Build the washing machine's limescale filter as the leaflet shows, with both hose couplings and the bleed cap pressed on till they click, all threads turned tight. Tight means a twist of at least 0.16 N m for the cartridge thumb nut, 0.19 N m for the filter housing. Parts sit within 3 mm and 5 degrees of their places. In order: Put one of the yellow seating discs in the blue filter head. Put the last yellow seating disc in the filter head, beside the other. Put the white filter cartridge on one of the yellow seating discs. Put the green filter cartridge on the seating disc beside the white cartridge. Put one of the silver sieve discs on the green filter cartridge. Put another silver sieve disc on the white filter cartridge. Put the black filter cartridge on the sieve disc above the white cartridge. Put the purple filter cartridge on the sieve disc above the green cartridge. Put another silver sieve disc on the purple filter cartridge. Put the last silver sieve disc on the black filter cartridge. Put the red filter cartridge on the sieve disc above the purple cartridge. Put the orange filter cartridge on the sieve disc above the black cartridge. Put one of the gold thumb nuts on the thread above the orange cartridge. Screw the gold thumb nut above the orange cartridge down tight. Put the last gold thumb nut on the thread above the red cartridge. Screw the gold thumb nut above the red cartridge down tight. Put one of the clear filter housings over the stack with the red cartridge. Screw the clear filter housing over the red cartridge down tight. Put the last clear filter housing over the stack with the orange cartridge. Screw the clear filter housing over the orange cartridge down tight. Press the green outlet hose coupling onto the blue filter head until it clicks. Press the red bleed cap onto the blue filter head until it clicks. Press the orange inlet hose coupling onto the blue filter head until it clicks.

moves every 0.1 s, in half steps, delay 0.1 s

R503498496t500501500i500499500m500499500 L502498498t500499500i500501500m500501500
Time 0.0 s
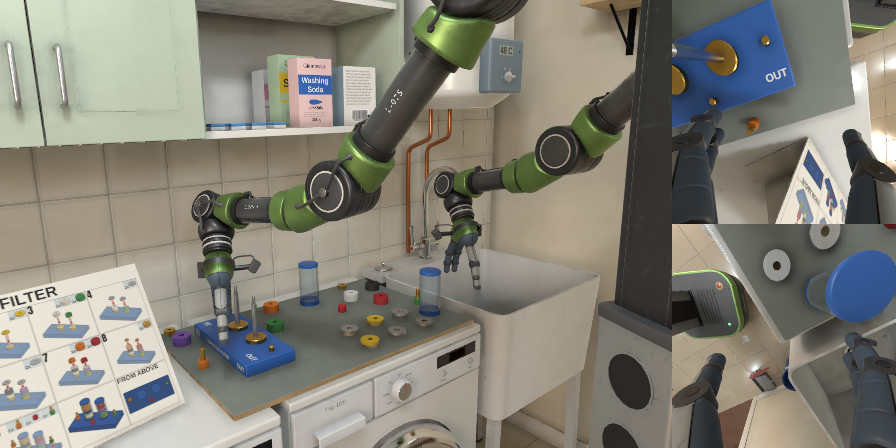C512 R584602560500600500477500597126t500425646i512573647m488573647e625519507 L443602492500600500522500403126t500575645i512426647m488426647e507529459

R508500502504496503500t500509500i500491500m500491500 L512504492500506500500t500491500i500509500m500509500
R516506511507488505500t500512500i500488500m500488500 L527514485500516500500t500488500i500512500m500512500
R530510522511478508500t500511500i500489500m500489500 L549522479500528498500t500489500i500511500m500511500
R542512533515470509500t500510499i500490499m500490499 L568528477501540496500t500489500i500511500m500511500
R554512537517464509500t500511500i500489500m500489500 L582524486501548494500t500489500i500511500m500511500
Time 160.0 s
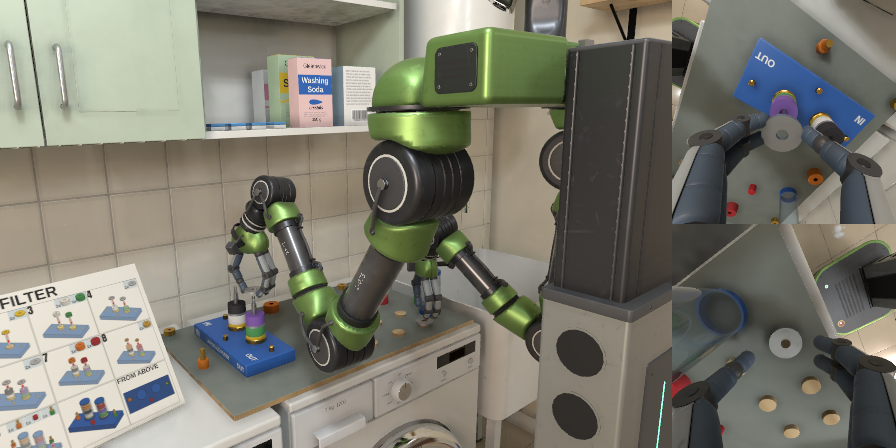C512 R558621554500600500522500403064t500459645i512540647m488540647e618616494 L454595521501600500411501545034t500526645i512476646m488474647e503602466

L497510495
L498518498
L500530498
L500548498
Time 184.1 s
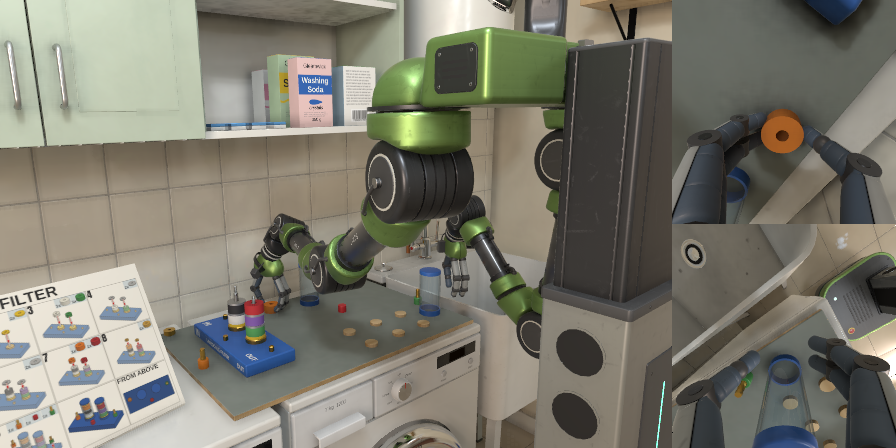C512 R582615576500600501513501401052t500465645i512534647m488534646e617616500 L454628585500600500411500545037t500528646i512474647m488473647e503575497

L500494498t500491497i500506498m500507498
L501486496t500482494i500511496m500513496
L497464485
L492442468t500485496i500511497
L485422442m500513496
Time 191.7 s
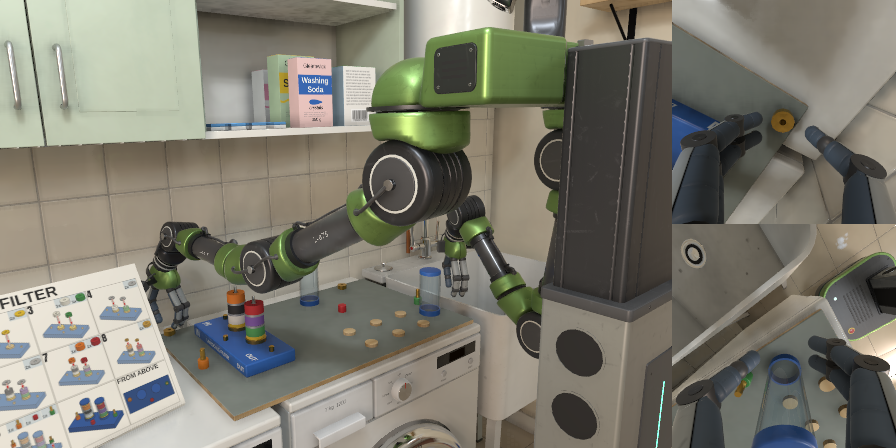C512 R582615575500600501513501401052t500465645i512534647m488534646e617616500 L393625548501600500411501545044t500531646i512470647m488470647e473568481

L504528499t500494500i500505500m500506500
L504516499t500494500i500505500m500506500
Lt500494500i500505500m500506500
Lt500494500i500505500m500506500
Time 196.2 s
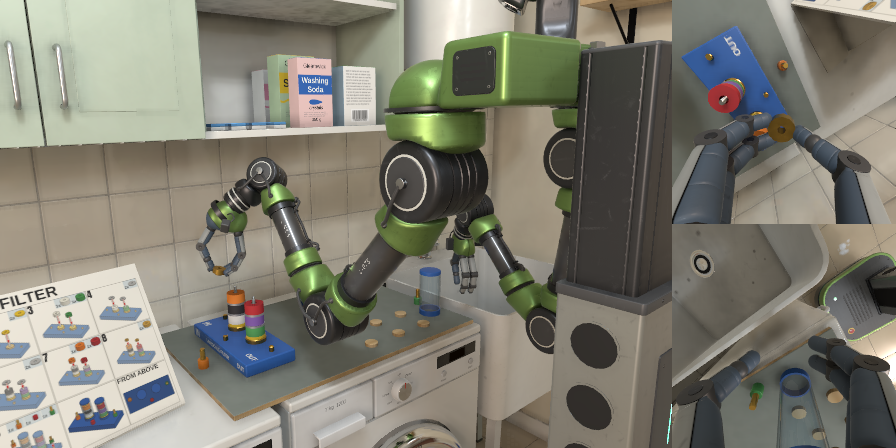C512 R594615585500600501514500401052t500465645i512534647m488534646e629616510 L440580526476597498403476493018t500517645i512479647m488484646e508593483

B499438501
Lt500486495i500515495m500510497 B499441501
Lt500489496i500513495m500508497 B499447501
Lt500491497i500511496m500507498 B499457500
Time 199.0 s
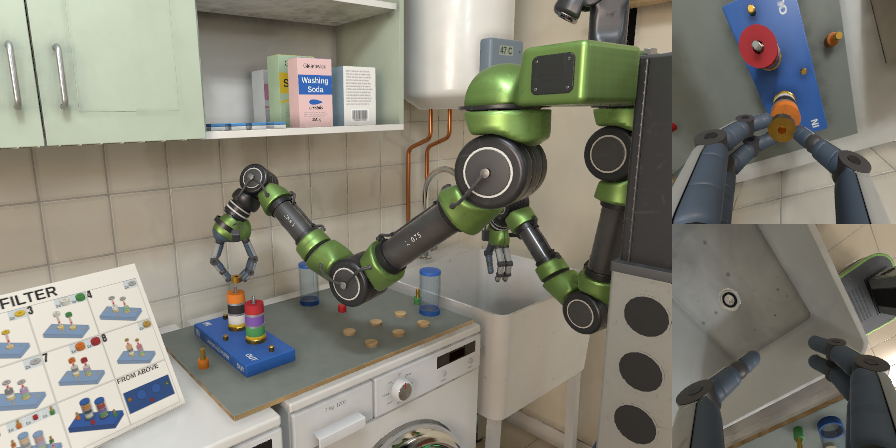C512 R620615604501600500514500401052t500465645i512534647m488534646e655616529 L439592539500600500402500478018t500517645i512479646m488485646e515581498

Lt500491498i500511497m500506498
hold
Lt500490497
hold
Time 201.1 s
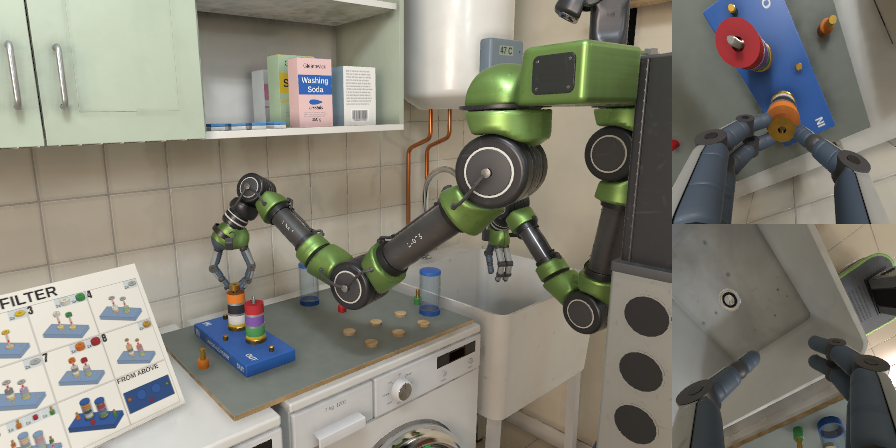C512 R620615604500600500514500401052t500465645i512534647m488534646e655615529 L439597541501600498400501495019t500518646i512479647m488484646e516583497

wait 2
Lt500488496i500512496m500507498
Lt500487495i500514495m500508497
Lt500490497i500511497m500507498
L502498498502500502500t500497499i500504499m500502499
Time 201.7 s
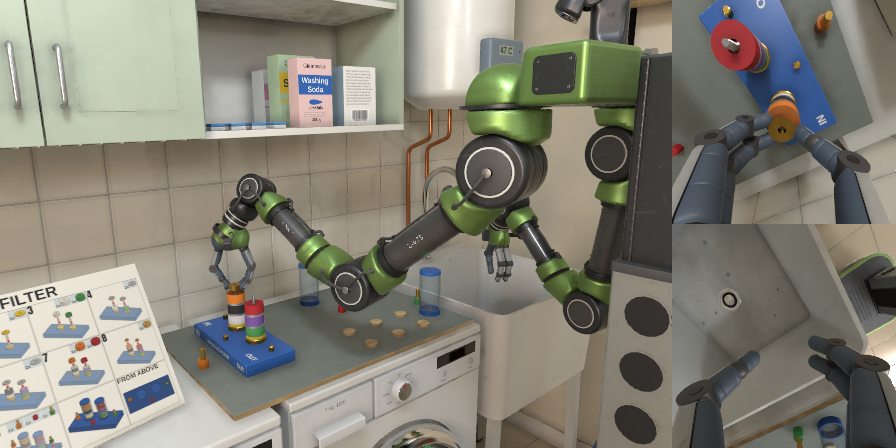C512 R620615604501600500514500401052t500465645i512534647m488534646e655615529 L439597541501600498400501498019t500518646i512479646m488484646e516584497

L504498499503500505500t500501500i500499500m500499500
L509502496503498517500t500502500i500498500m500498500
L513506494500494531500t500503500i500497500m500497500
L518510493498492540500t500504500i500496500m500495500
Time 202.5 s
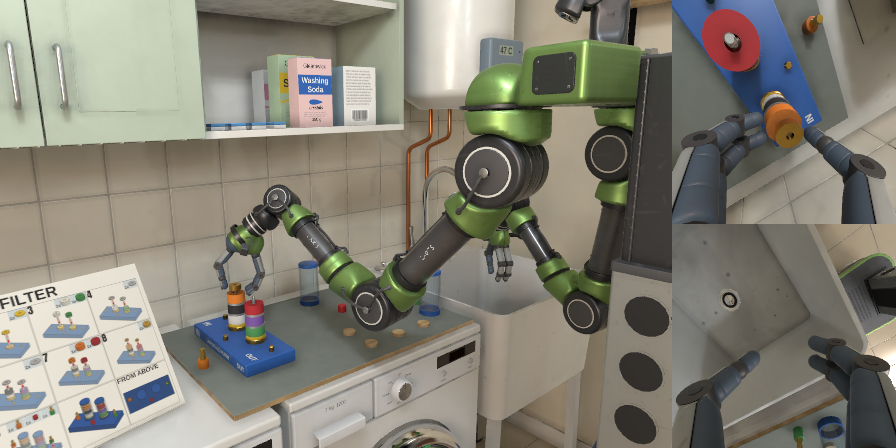C512 R620615604501600500514500401052t500465645i512534647m488534646e655616529 L441599540471596498405471492049t500535645i512467647m488470646e529596493

L514514503495492548500t500499500m500498500
L515508515495496536500t500497500
L521504529498498522500
L528500536
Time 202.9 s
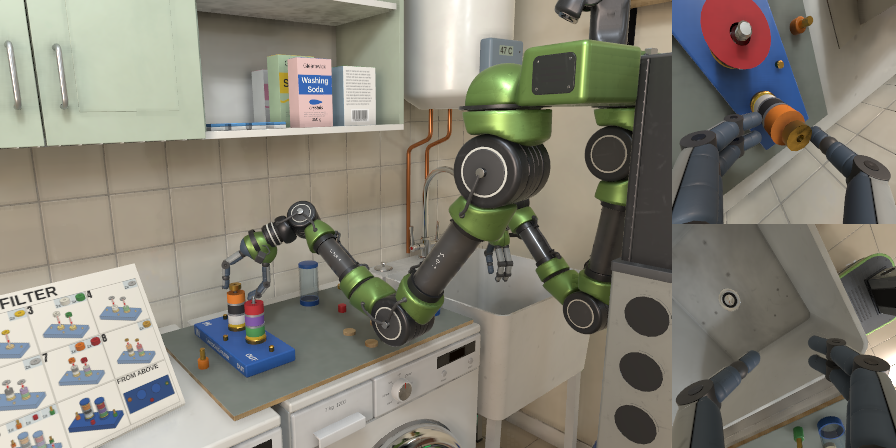C512 R620615604501600500514500401052t500465645i512534647m488534646e655615529 L443601542451587495413451490050t500535645i512468647m488468646e537601491

L539500532
L547500519t500496500
L553498502t500495500
L549498481t500493500
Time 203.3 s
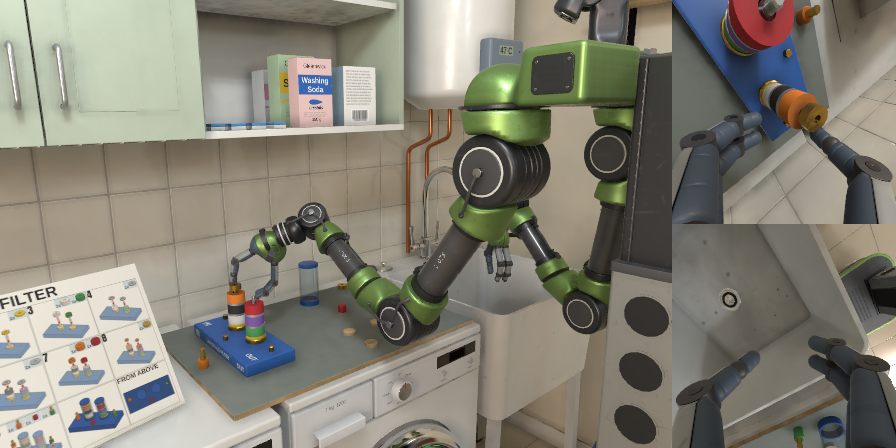C512 R620615604501600500514500401052t500465645i512534647m488534646e655615529 L448601546450586495414450491051t500536646i512468647m488468646e541602492

L540498465
L522500451t500496499
L502500447
L483502454t500501500
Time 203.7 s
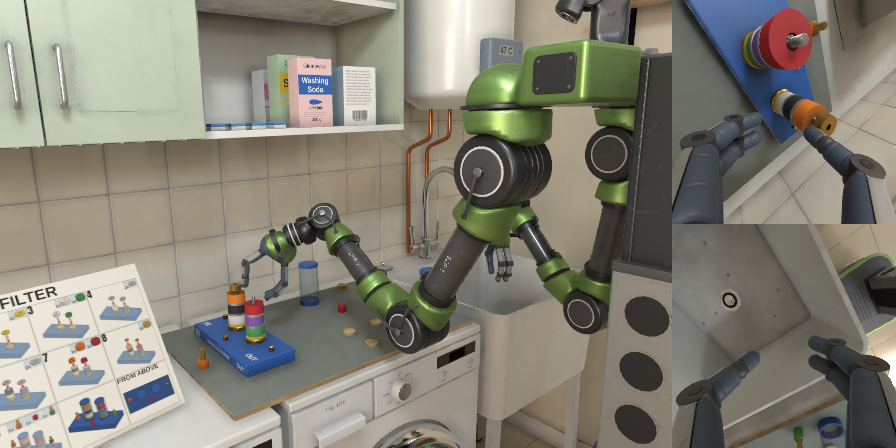C512 R620615604500600500514500401052t500465645i512534647m488534646e655616529 L453601540450586495414450491045t500530645i512468647m488468646e544605487

L470500466t500503500
L459500480t500505501
L452502495t500508501
L452502515t500509502
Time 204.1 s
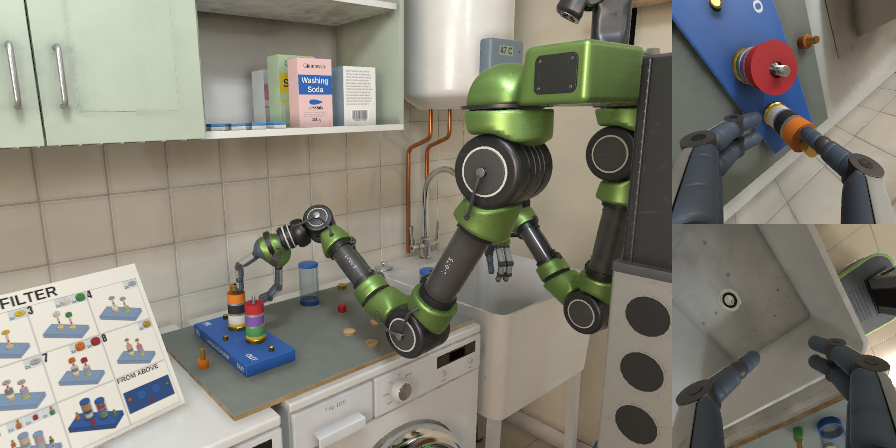C512 R620615604500600500514500401052t500465645i512534647m488534646e655615529 L448601536450586494414450490042t500527644i512468647m488468646e542605486

L461500533t500510502
L478500549t500509501
L498498553t500504500
L519496547
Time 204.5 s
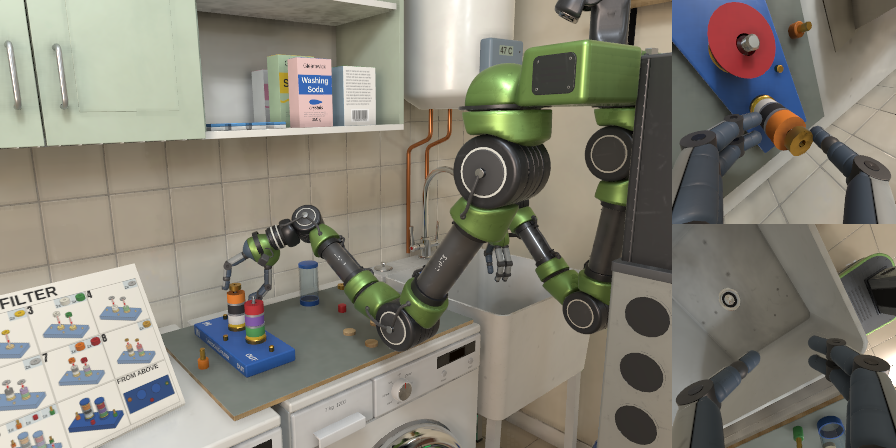C512 R620615604501600500514500401052t500465645i512534647m488534646e655615529 L443602541450587494414450490053t500538646i512468647m488468646e538602490

L534496533t500499500
L544496517t500497500
L549498499t500496500
L544500482t500494500
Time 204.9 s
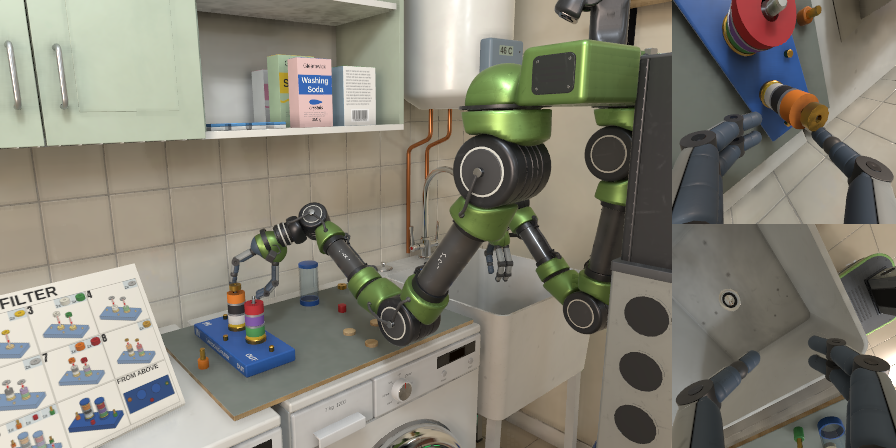C512 R620615604501600500514500401052t500465645i512534647m488534646e655615529 L448601546450586495414450491054t500540646i512468647m488468646e541602492

L538500465t500493499
L524500452t500493499
L505502442
L482502447t500497500
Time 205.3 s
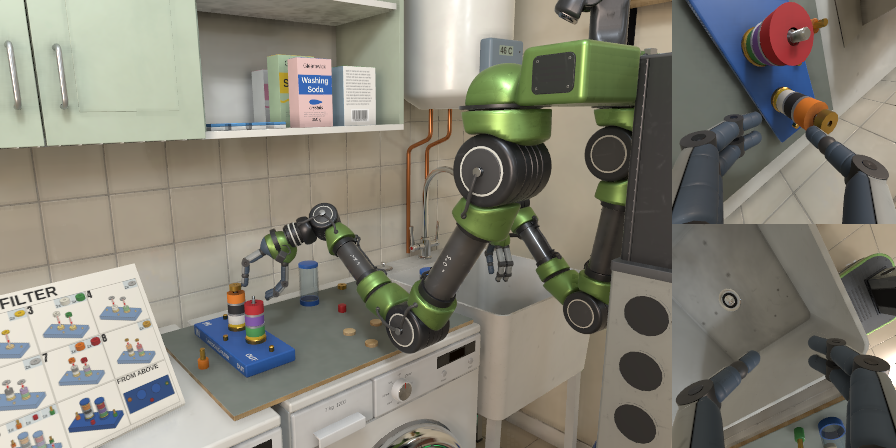C512 R620615604500600500514500401052t500465645i512534647m488534646e655616529 L453601541450586495414450491046t500532645i512468647m488468646e544605487

L467500461t500501500
L457500479
L454500497t500506501
L456500516t500507501
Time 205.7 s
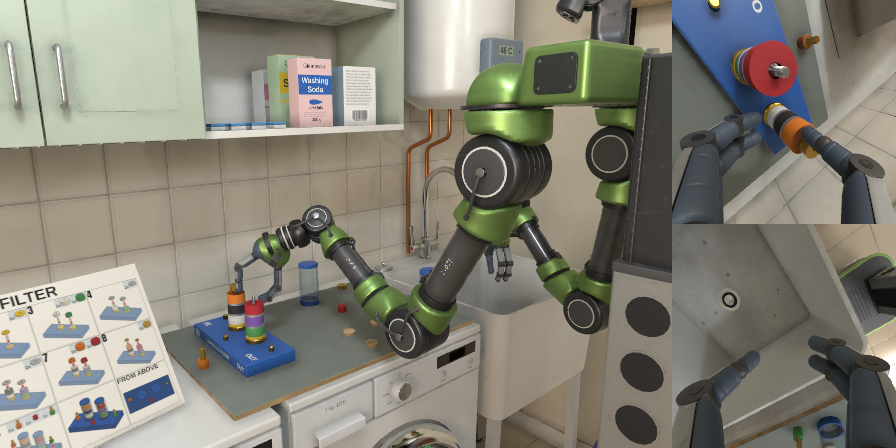C512 R620615604500600500514500401052t500465645i512534647m488534646e655615529 L448601536450587494414450490042t500528644i512468647m488468646e542605486

L463500533t500508501
L478500549t500508501
L497498555
L519498549
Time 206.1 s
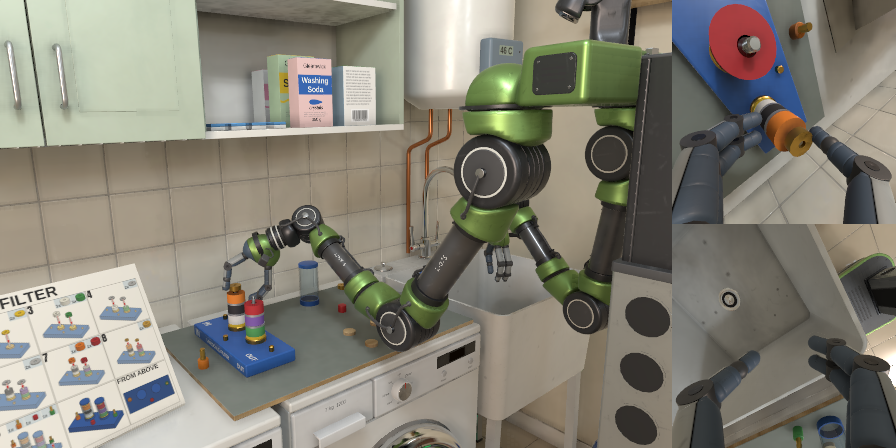C512 R620615604501600500514500401052t500465645i512534647m488534646e655615529 L443602541450587494414450490053t500538646i512468647m488468646e538602490

L535496538t500498500
L546496517t500497500
L549498499t500495500
L545498480t500494500
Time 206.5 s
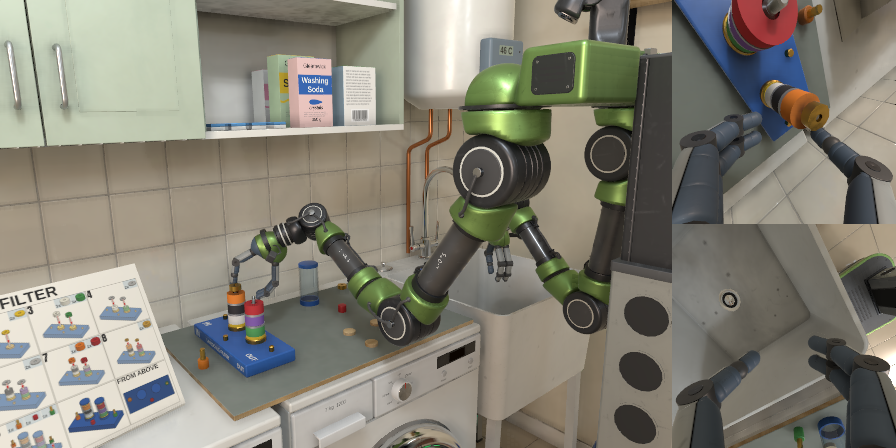C512 R620615604501600500514500401052t500465645i512534647m488534646e655616529 L449601546450586495414450491052t500537646i512468647m488468646e541602491

L537498467t500493499
L522500451t500494499
L505502444
L483502450t500499500
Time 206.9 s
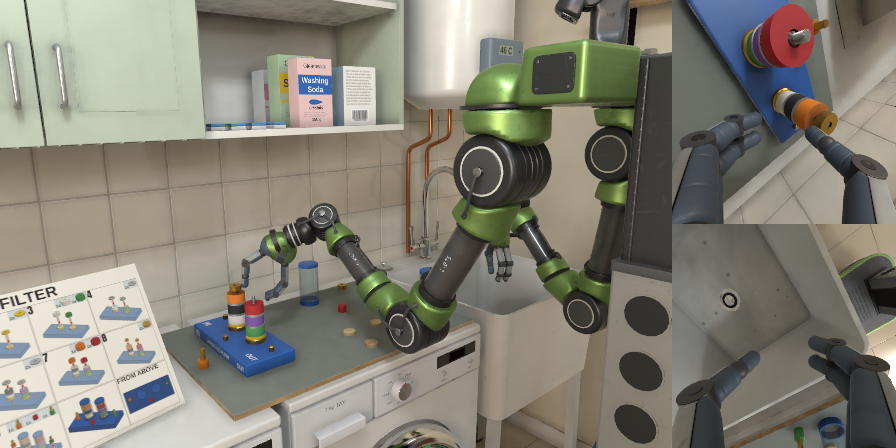C512 R620615604500600500514500401052t500465645i512534647m488534646e655616529 L453601540450586495414450491046t500531645i512468647m488468646e544605487

L469500463t500501500
L457500479t500504501
L452500497t500507501
L454500515t500508501
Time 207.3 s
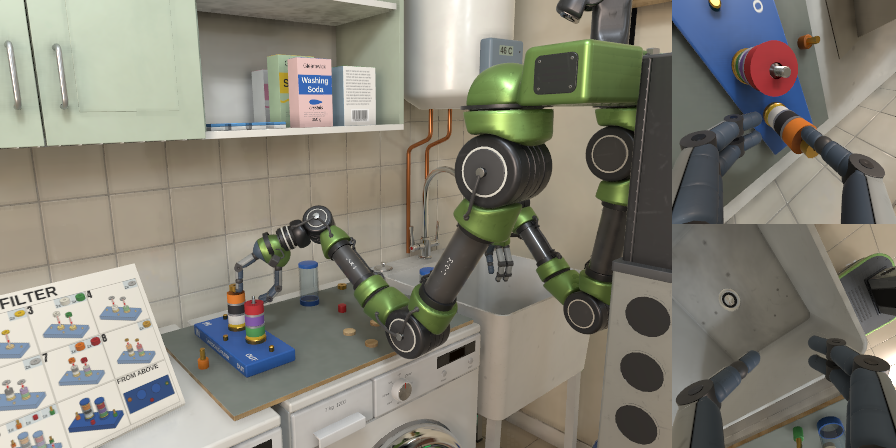C512 R620615604500600500514500401052t500465645i512534647m488534646e655615529 L447601535450587494414450490043t500528645i512468647m488468646e542605486

L461500533t500509501
L478500549
L496498552t500503500
L506496540
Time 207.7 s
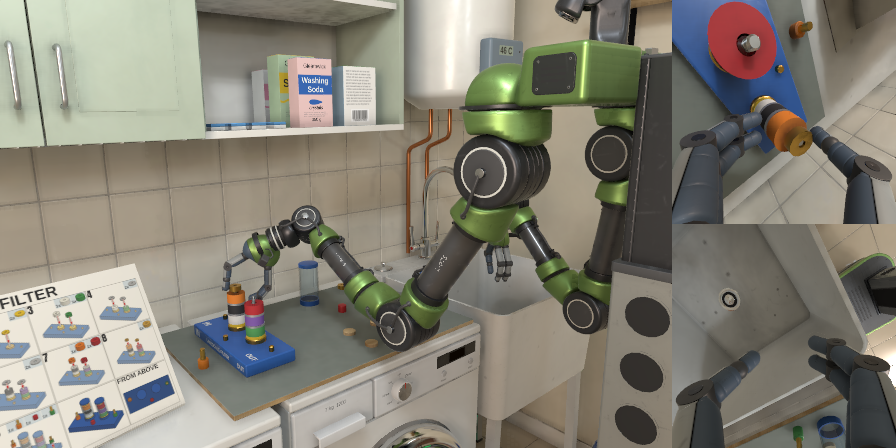C512 R620615604501600500514500401052t500465645i512534647m488534646e655615529 L443602541450587494414450490053t500538646i512468647m488468646e538602490

Lt500498500
Lt500497500
Lt500496500
Lt500496500
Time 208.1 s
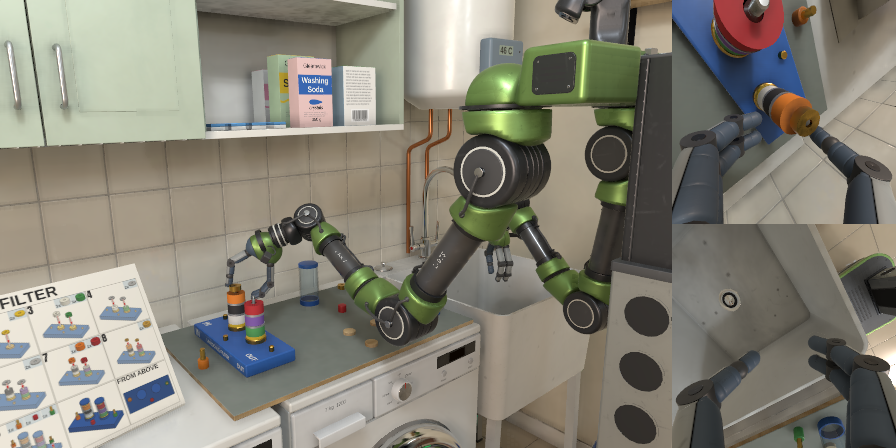C512 R620615604500600500514500401052t500465645i512534647m488534646e655615529 L444601544450587495414450490051t500537646i512468647m488468646e538601491

Lt500496500
L504500499t500496500
L517500505t500496500
L531500510
L541498508t500496499
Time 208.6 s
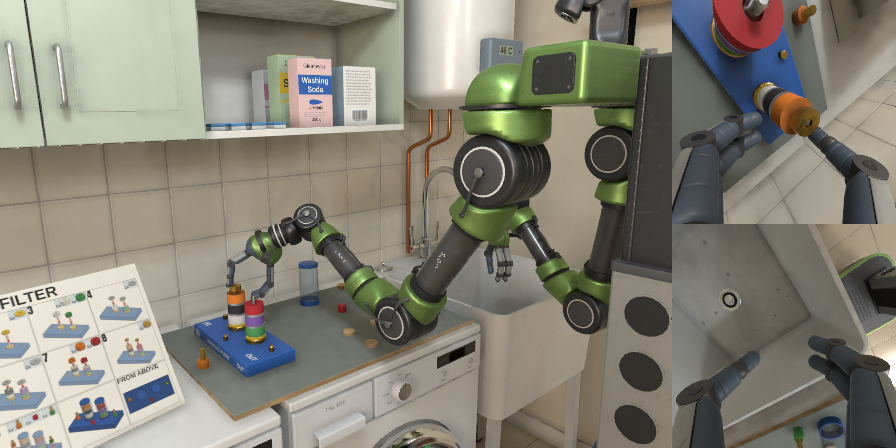C512 R620615604501600500514500401052t500465645i512534647m488534646e655615529 L444602545450587495414450491050t500535646i512468647m488468646e539601492

L549498497
L547498481t500495499
L540498465t500496499
L521498453
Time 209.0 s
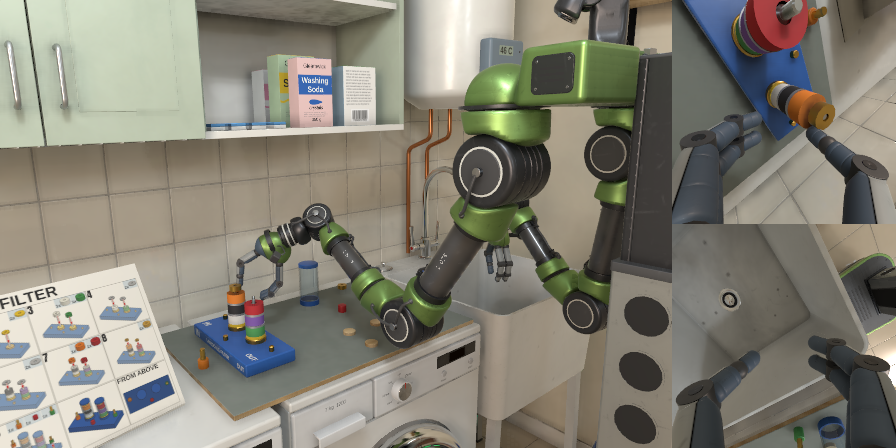C512 R620615604500600500514500401052t500465645i512534647m488534646e655616529 L451602545450586495414450491046t500531645i512468647m488468646e543604490

L504498448
L485500454t500502500
L470500466t500503501
L459500480t500505501
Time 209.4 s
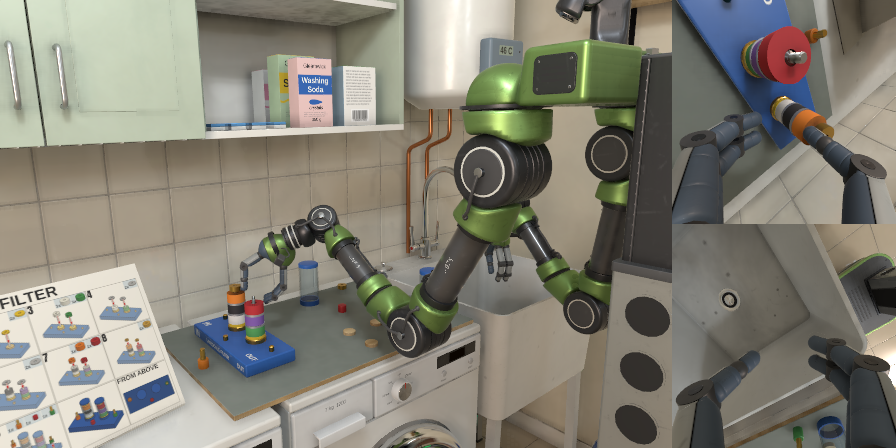C512 R620615604500600500514500401052t500465645i512534647m488534646e655615529 L452602538450587495414450491043t500528644i512468647m488468646e544606486

L452500497t500507502
L452500515t500508502
L461500533t500509502
L478498549t500508501
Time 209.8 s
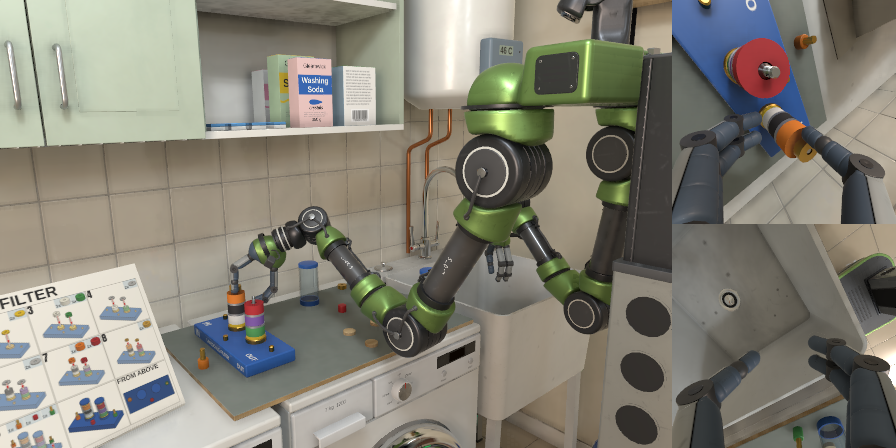C512 R620615603500600500514500401052t500465645i512534647m488534646e655615529 L445602536450587494414450490047t500532646i512468647m488468646e540603487

L498498553
L519496547
L536496536t500498499
L544496517t500497499
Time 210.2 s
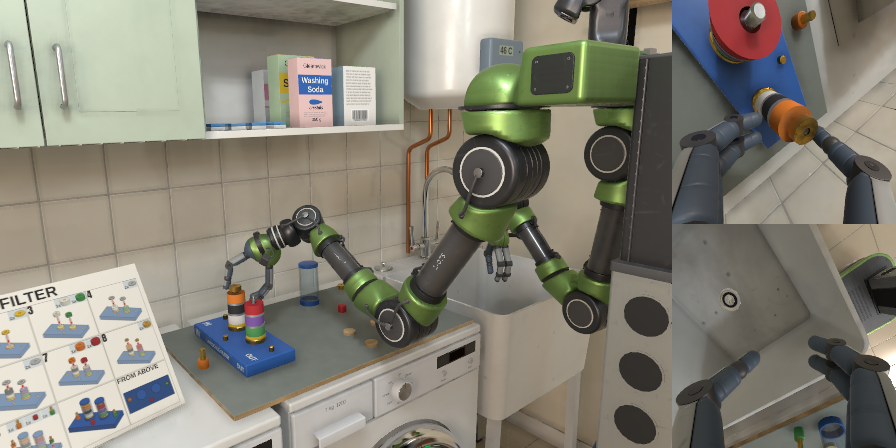C512 R620615604501600500514500401052t500465645i512534647m488534646e655615529 L444602544450587494414450490054t500539646i512468647m488468646e539601491

L549498499t500496499
L544498482t500494499
L538498465t500493499
L522500451
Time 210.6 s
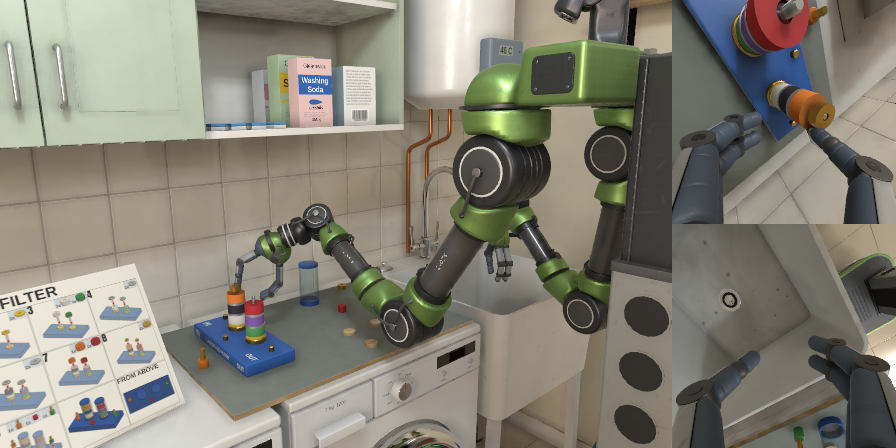C512 R620615604501600500514500401052t500465645i512534647m488534646e655615529 L451602546450586495414450491051t500536645i512468647m488468646e543604490

L505502444t500496500
L483502450
L469500463t500501501
L457500479
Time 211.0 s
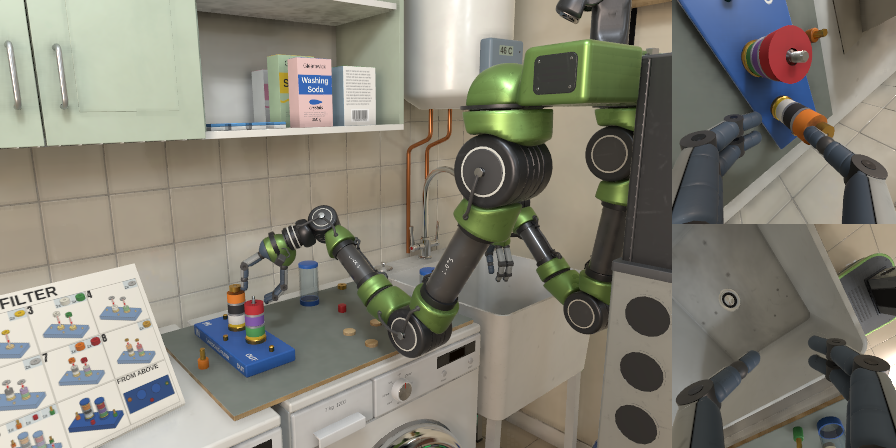C512 R620615603500600500514500401052t500465645i512534647m488534646e655615529 L452602538450586495414450491043t500528645i512468647m488468646e544606486

L452500497t500506501
L454500515t500507501
L461500533t500508501
L478500549t500508501
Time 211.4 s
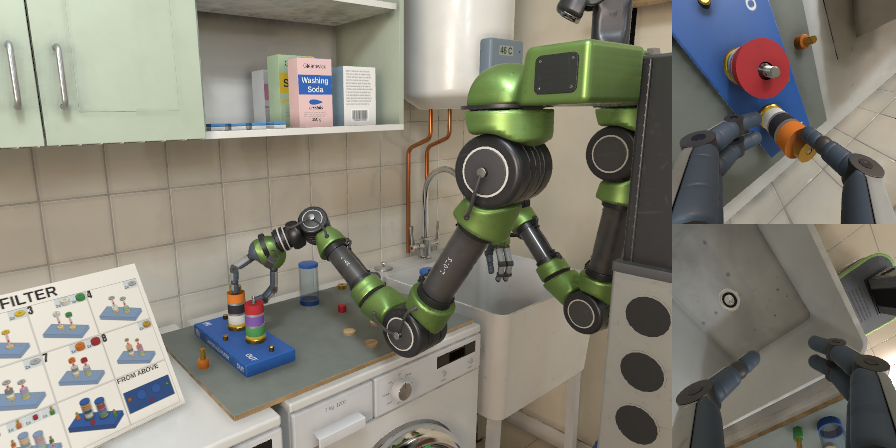C512 R620615603500600500514500401052t500465645i512534647m488534646e655615529 L445602536450587494414450490046t500531645i512468647m488468646e540604487

L497498555t500504501
L519496547
L536496536t500498500
L546496517t500497500
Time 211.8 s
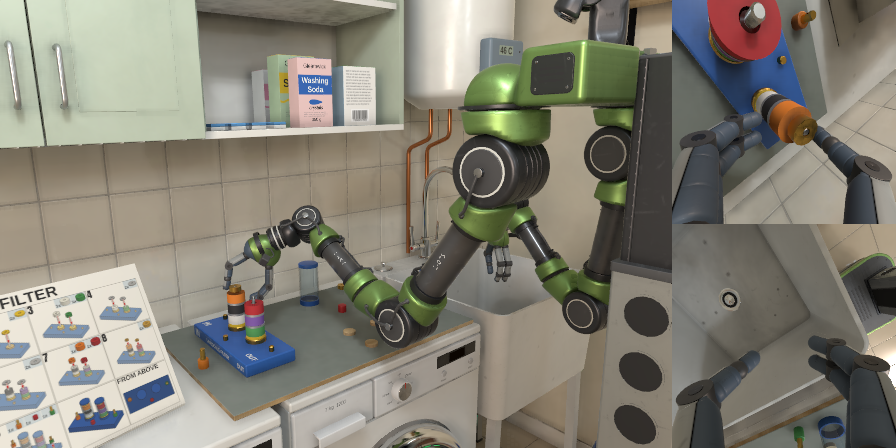C512 R620615604501600500514500401052t500465645i512534647m488534646e655615529 L444602544450587494414450490053t500538646i512468647m488468646e539602491

L549498501t500495499
L546498483t500494499
L537498467t500493499
L522500451t500494499
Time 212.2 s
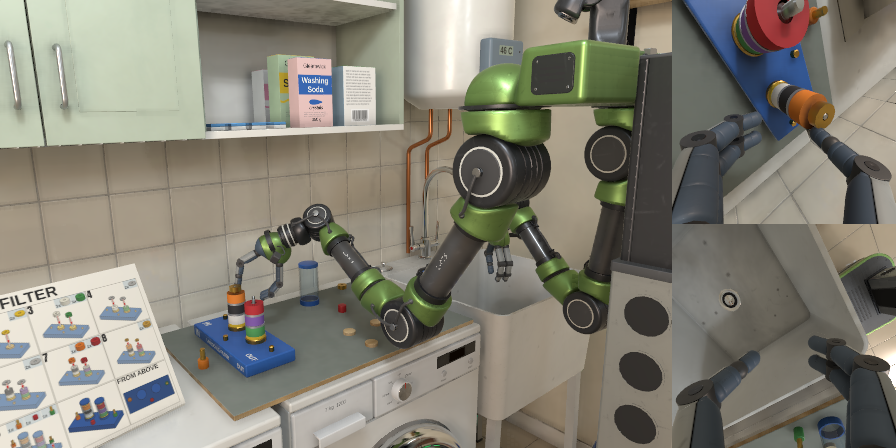C512 R620615604501600500514500401052t500465645i512534647m488534646e655615529 L451602546450586495414450491051t500536646i512468647m488468646e543604490

L505502444
L484502448
L469500461t500501500
L457500479
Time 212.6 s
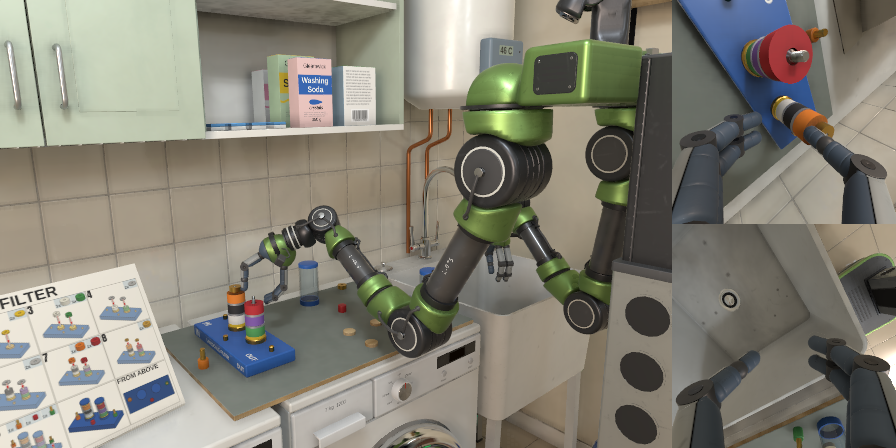C512 R620615603500600500514500401052t500465645i512534647m488534646e655615529 L452602538450586495414450491043t500528644i512468647m488468646e544606486

L454500497t500505501
L454500515t500506501
L461500531t500508502
L473500533t500508502
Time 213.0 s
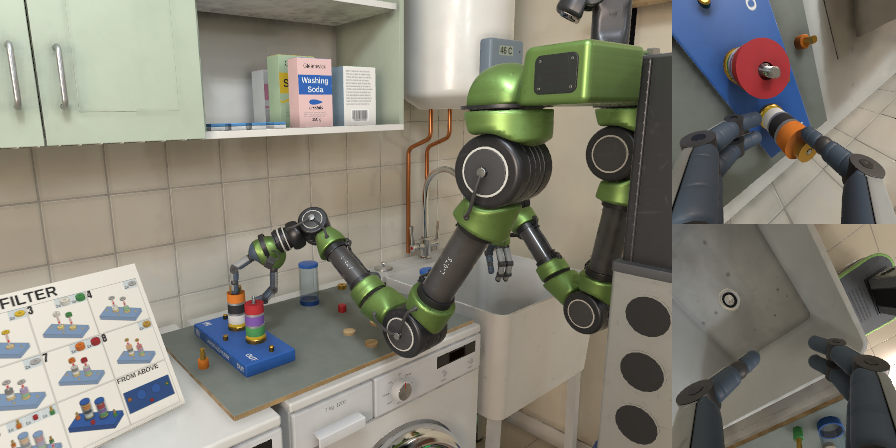C512 R620615603500600500514500401052t500465645i512534647m488534646e655615529 L445602536450587494414450490045t500530645i512468647m488468646e540604487

Lt500505501
Lt500501500
L504496503
Lt500497499
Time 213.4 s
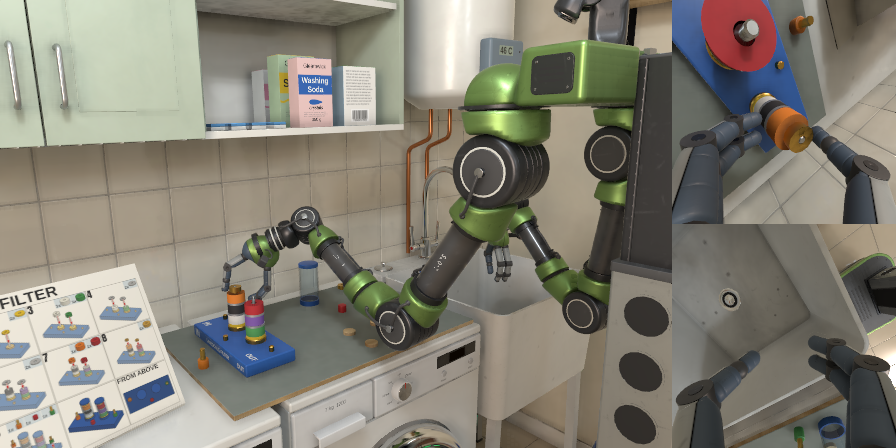C512 R620615604501600500514500401052t500465645i512534647m488534646e655615529 L443603541450587494414450490052t500537646i512468647m488468646e539602489

Lt500496499
hold
Lt500496499
L505498507t500496499
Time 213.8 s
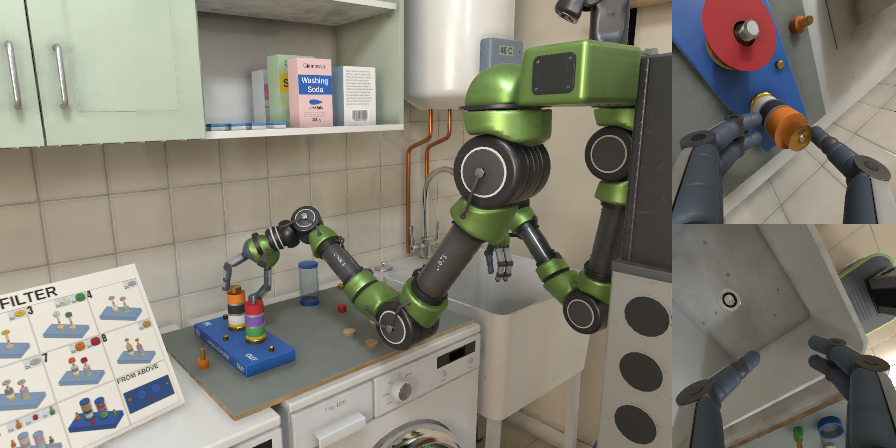C512 R620615604501600500514500401052t500465645i512534647m488534646e655615529 L442602540450587495414450491050t500535646i512468647m488468646e539602489

L508498520t500495500
L519498530
L530498536
L541498528t500494499
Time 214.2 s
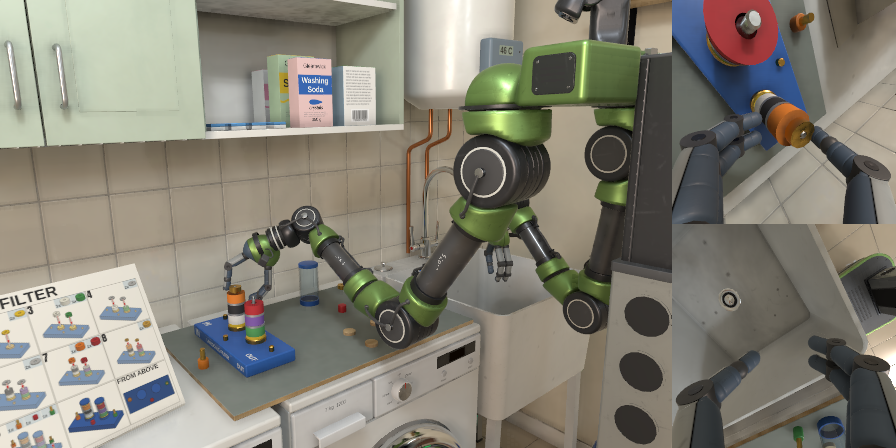C512 R620615604501600500514500401052t500465645i512534647m488534646e655615529 L443602543450587494414450490051t500536646i512468647m488468646e539602491

L550498514t500492499
L552498494
L546498474t500493499
L534496462501496494500
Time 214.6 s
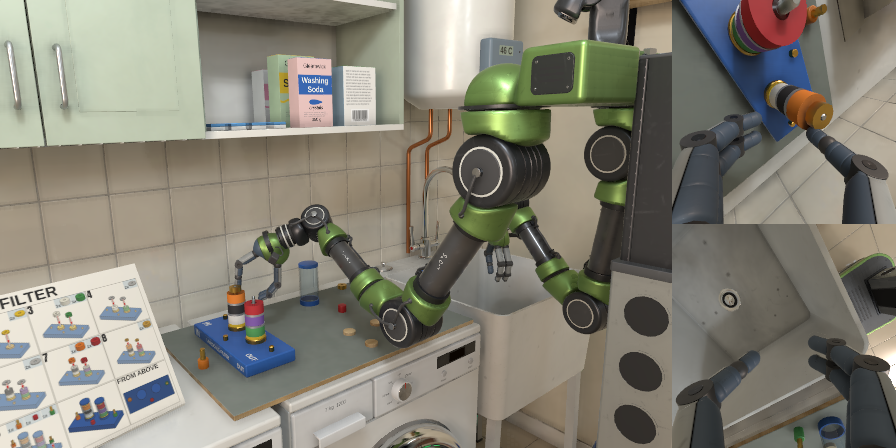C512 R620615604501600500514500401052t500465645i512534647m488534646e655616529 L450602545450586495414450491046t500531645i512468647m488468646e542603490

L523494458503488482500t500498499
L508488459505484473500t500503500
L495486462507480465500t500504501
L480484466507478463500t500505501
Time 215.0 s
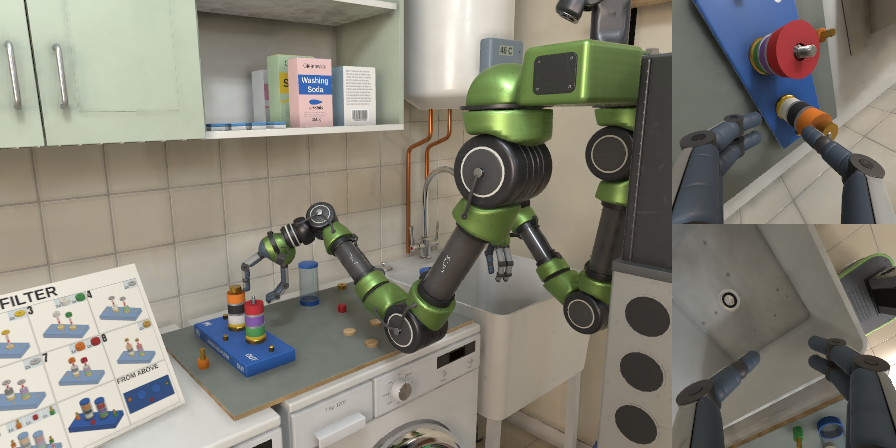C512 R620615604500600500514500401052t500465645i512534647m488534646e655615529 L453602539458591494411457486044t500529645i512468647m488468646e540603490

L467484471510478461500
L453484479510478461500
L445484491512478462500
L442484507514478462500
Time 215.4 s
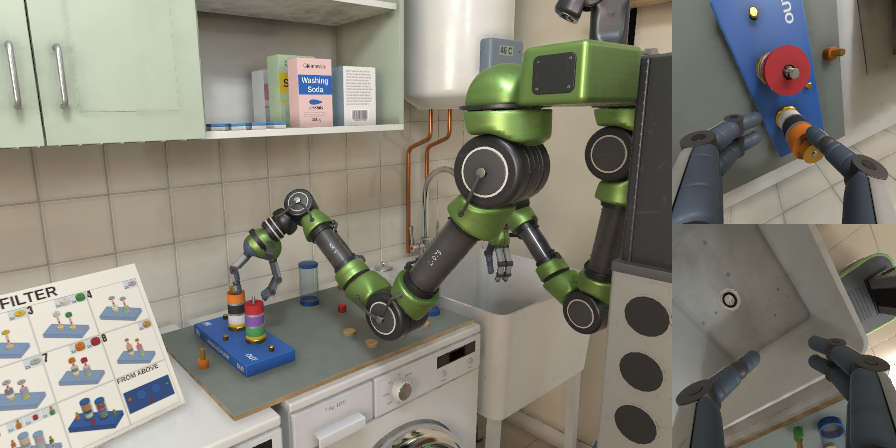C512 R620615604500600500514500401052t500465645i512534647m488534646e655615529 L447600535480598494406480472048t500533646i512468647m488468646e529595494

L442484523514478462500
L454484528512482470500
L469488520508488479500
hold
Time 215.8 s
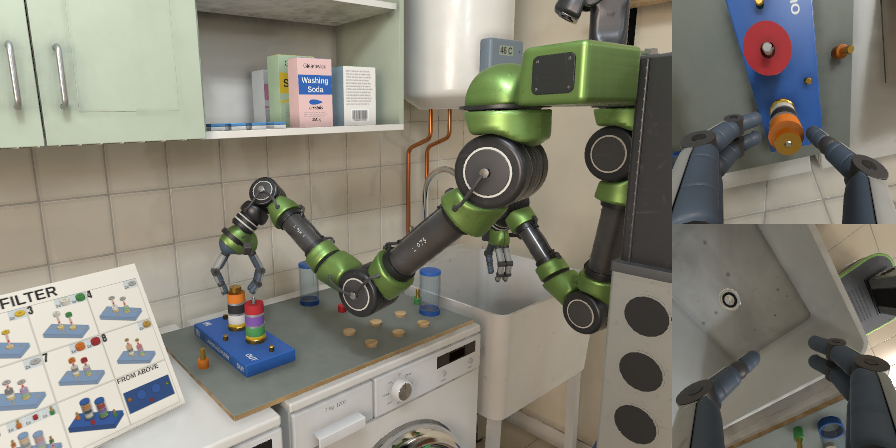C512 R620615604501600500514500401052t500465645i512534647m488534646e655615529 L440598539497600499407497463048t500533646i512468647m488468646e517583498

hold
hold
hold
hold
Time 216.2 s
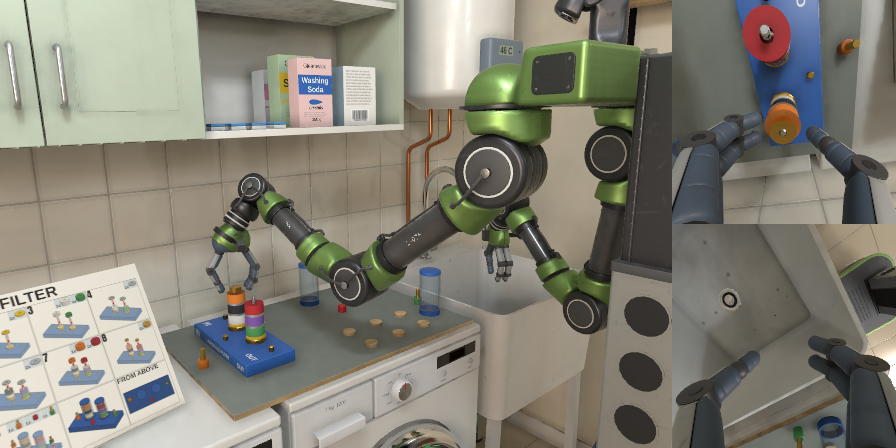C512 R620615604501600500514500401052t500465645i512534647m488534646e655615529 L439598540500600500408500461048t500533646i512468647m488468646e515582499

L502500500500478502500t500495500i500505500m500505500
L502500500500458502500
L502500500500438500500t500495500i500505500m500505500
L502500498500434500500t500495500i500505500m500505500
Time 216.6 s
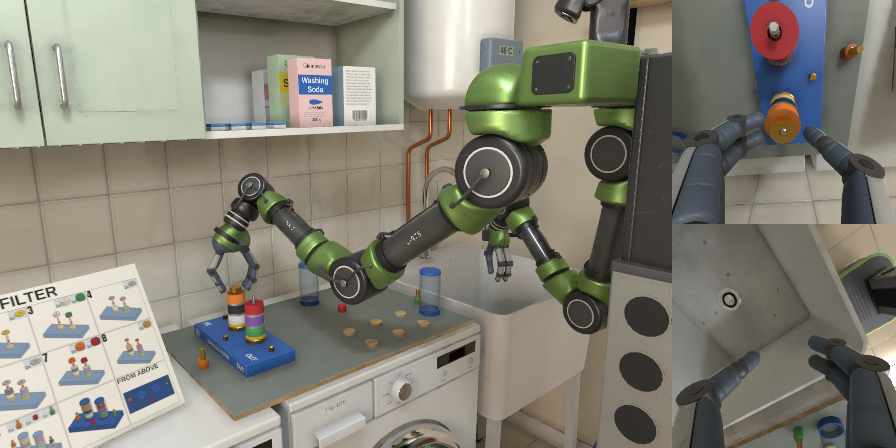C512 R620615604501600500514500401052t500465645i512534647m488534646e655615529 L439598540500600500415500447040t500529646i512472647m488472646e515580500

L502498498500450500500t500495500i500505500m500505500
Lt500495500i500505500m500505500
Lt500495500i500505500m500505500
Lt500495500i500505500m500505500
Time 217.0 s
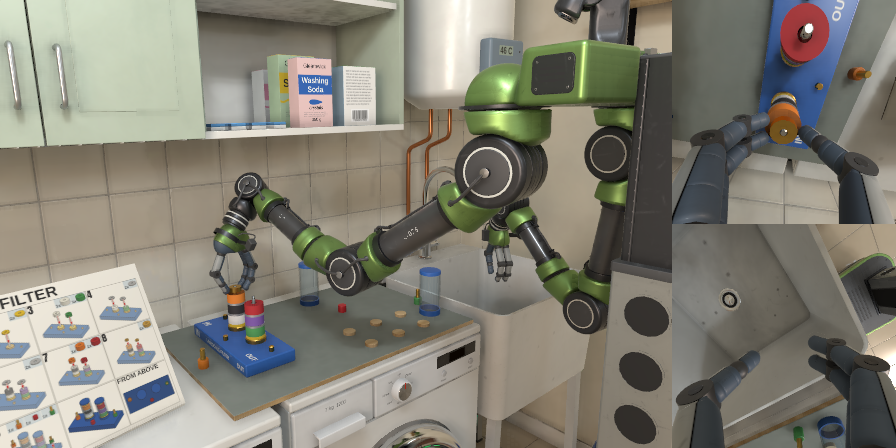C512 R620615604501600500514500401052t500465645i512534647m488534646e655616529 L439598540500600500429500430029t500523646i512477647m488478646e513577502

L502498498500498500500t500495500i500505500m500505500
Lt500500499i500505500m500505500
Lt500500499i500505500m500505500
Lt500492498i500505499m500504499
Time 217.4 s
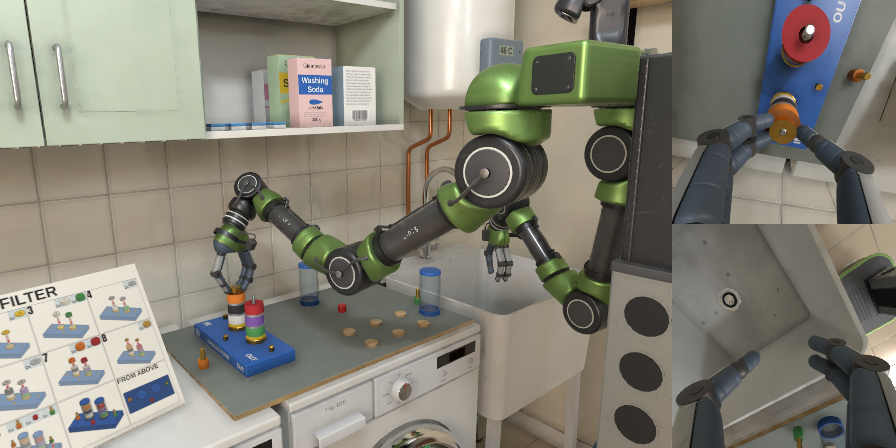C512 R620615604501600500514500401052t500465645i512534647m488534646e655615529 L439598540500600500429500429024t500522645i512482647m488482647e513577502

Lt500477491i500514494m500514494
Lt500466483i500523489m500523489
Lt500464479i500526487m500526487
L502498498500504500500t500465480
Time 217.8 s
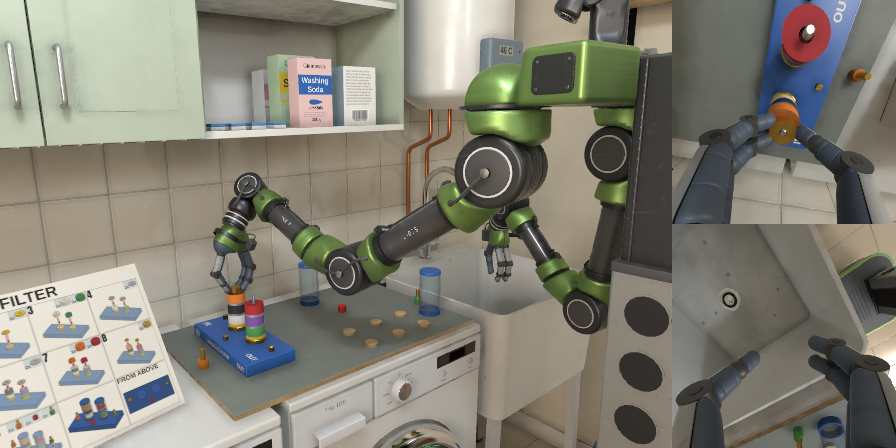C512 R620615604501600500514500401052t500465645i512534647m488534646e655616529 L439598540500600500429500429019t500519645i512483646m488483646e513577502

L502502500500524500500t500466481i500527487
L502506500500548500500
L502508500500566502500
L504510501500576502500
